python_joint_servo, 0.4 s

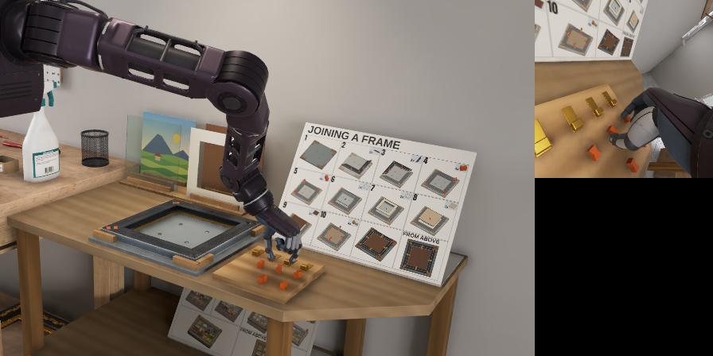R joints 73 66 -125 95 33 -61 135, 396 -443 42, 0 0 -100, 35 -94 0, 18, tips 13 18 104, 12 61 105, 6 37 62, -8 34 56, -18 33 50. Torso joints 831. Base. Camera -679 -1005 585, 83 47 -29, 51 -86 6
arm.servo_j([1.273, 1.152, -2.189, 1.654, 0.572, -1.067, 2.353])
arm.gripper.move(0.018)
arm.move_thumb(0.013, 0.018, 0.104)
arm.move_index(0.012, 0.061, 0.105)
arm.move_middle(0.006, 0.037, 0.062)
arm.move_ring(-0.008, 0.034, 0.056)
arm.move_little(-0.018, 0.033, 0.050)
torso.move(0.831)
base.move(0.000, 0.000, 0.000)

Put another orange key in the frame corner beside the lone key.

arm.servo_j([1.281, 1.205, -2.182, 1.711, 0.512, -1.049, 2.297])
arm.move_index(0.012, 0.062, 0.105)
arm.move_middle(0.006, 0.036, 0.061)
